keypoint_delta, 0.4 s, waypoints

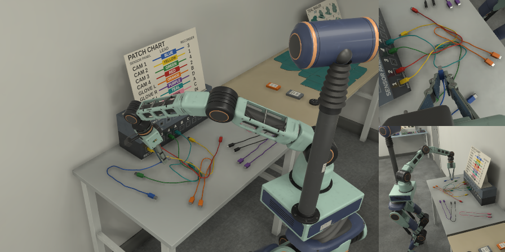R -105 1050 1298, 32 92 21, 57 -1 -82, 14. Base. Camera 1149, 0 57 82, 100 0 0

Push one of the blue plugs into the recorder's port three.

R537494528465499514463500553
